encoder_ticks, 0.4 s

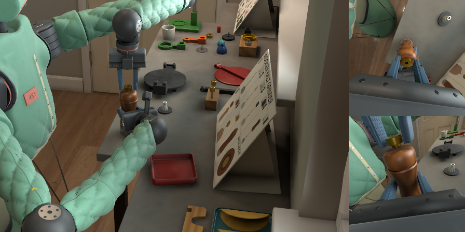R joints 81 50 -89 129 -23 47 -80, 460 16 84, -57 80 -19, 81 58 0, 48. L joints 105 33 -78 133 112 -96 -153, 460 16 174, 0 0 -100, 97 25 0, 33. Torso joints 444. Camera 902 -1561 1020, -16 85 -50, 98 19 2
2975,2617,1039,3521,1788,2582,1136,48,3241,2426,1160,3565,3328,959,311,33,444

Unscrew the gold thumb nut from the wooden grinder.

2976,2617,1038,3521,1786,2581,1137,38,3231,2424,1169,3565,3326,952,253,17,444
